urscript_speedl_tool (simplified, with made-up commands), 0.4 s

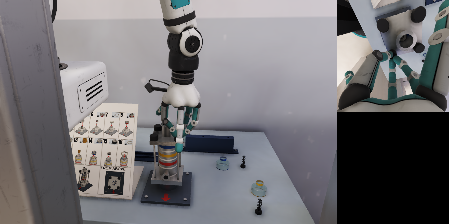R 30 298 668, -4 100 7, 97 3 26, 4, tips 0 -13 148, 113 -36 129, 6 5 146, -7 6 146, -113 -37 129. Base. Camera 520, 0 34 94, 100 1 0

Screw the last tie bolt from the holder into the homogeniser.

speedl(in_tool([-0.001, 0.000, 0.001, 0.00, 0.00, 1.99]), a=5)
rq_move(245)
set_thumb([0.000, 0.008, -0.005])
set_index([0.000, 0.000, 0.000])
set_middle([0.001, 0.009, 0.000])
set_ring([-0.001, 0.003, 0.002])
set_little([0.000, 0.000, 0.000])
set_base([0.000, 0.000, 0.000])
